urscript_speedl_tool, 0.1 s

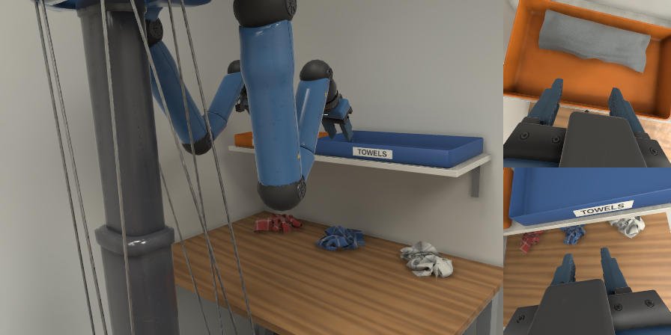R 239 174 1234, 37 74 57, 77 10 -63, 40. L 43 171 1646, 39 83 40, 72 0 -70, 70. Camera 623, -1 20 98, 100 5 0

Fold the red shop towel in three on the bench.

speedl(in_tool([0.000, 0.000, 0.000, 0.00, 0.00, 0.00]), a=5) # right
rq_move(145) # right
speedl(in_tool([-0.151, -0.031, -0.092, 0.00, 0.00, 0.00]), a=5) # left
rq_move(65) # left
